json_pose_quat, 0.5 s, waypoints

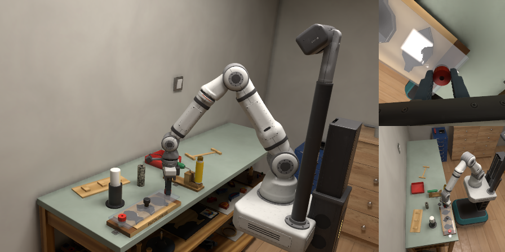R 458 239 858, -1 0 -100, 69 -72 0, 29. Base. Camera -323 1311 1564, 52 -80 -29, -82 -56 8
{"arm": {"position": [0.458, 0.239, 0.858], "rotation": [0.001, -0.928, -0.372, 0.003], "gripper": 0.029}, "base": [0.000, 0.000, 0.000]}

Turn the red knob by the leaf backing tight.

{"arm": {"position": [0.458, 0.238, 0.858], "rotation": [0.001, -0.928, -0.374, 0.004], "gripper": 0.040}}
